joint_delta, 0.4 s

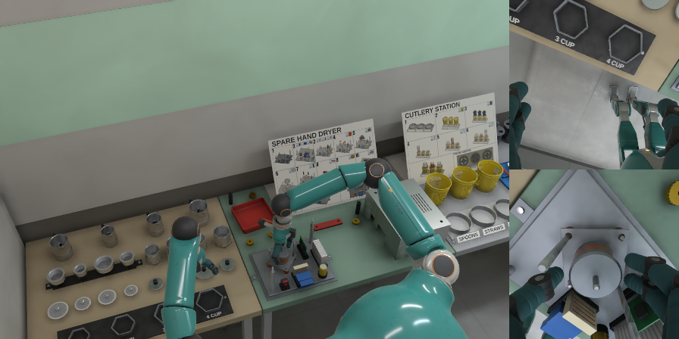R joints 140 42 -107 91 119 -71 128, 510 -27 928, 1 -2 -100, 48 -87 2, 62, tips 0 -40 145, 12 39 147, -12 39 147. L joints 124 86 -70 94 -70 110 -50, 485 328 1085, 0 0 -100, 0 -100 0, 126, tips 0 75 145, 12 -74 147, -12 -74 147. Torso joints 395. Base. Camera -331 736 2346, 58 -45 -68, -62 -78 -1

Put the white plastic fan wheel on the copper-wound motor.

R557546518471548417475501t500500500i500501500m500500500 L502499501499500502501500
